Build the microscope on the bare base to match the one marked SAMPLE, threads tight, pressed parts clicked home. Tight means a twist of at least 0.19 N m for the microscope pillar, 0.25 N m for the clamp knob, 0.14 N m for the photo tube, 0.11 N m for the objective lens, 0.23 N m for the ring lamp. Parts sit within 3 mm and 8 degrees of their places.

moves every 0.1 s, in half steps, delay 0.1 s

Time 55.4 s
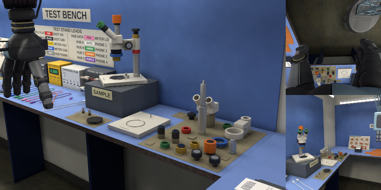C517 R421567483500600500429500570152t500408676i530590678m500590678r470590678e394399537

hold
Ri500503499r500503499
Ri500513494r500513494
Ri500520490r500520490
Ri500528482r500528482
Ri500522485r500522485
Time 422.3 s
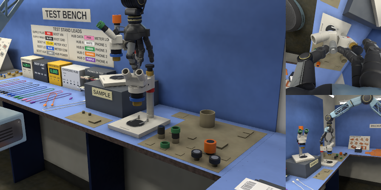C517 R492574618501600504547496588021t500476675i530597676m500520677r470594676e428458529

R499498498500594500500
R499498498500594500500
R500498498501594502500e464512528
R499498498501594502500
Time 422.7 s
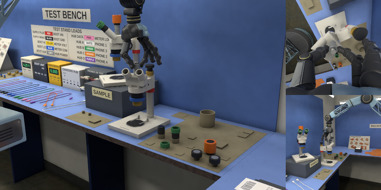C517 R492574618504600502592496540021t500476675i530595676m500520677r470594676e421459534

R498498500500592500500
R498500500500594500500
R498500500500596502500
R499498498501598502500
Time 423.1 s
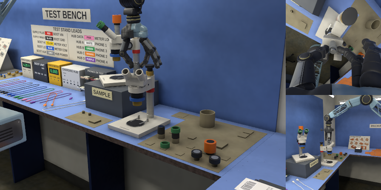C517 R492574618504600499597496474021t500476675i530595676m500520677r470594676e415462540

R500498500501596502500
R498498500500596500500
R500500500500598502500
R500498500500598502500
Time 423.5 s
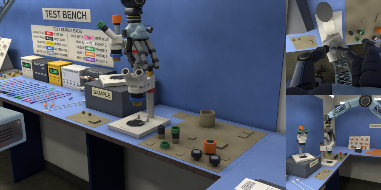C517 R492574618502600497558497419021t500476675i530595676m500520677r470594676e411466545

R500498498501598502500t500511496m500483494
R499498498502598500500t500502499m500497499
R500498498500588500500t500499500m500501500
R500500500500526500500
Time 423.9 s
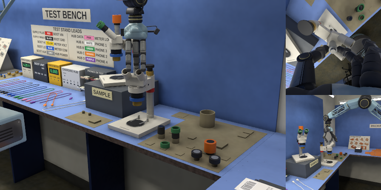C517 R492573618499600497492497400023t500474676i530595676m500521677r470594676e407470549

R500500498498454500500t500500499m500501500
R500498498500412500500m500501500e510484484
R500500498498402500500t500497500i500504498m500504500r500504498
R498500500499400498500t500497500
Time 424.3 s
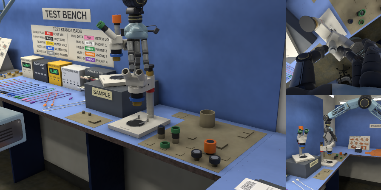C517 R492573618500600497522497403027t500472675i530595676m500522677r470594676e408470549

R500498498500400498500
R500498498500402498500t500499500i500512493m500502500r500511494
R500500500500404498500i500516490m500502500r500514492
R500500502499404498500i500516490r500520488
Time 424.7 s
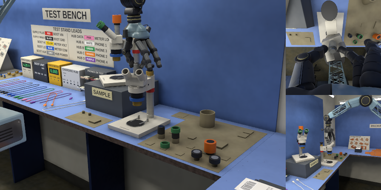C517 R492574618503600498580496440033t500470675i530604672m500526677r470602672e411465544

R500498498498406500500i500514490r500513492
R502498499500406500500i500511491r500509494
R502500499500406500500i500508493r500508494
R500498500500406498500t500500501
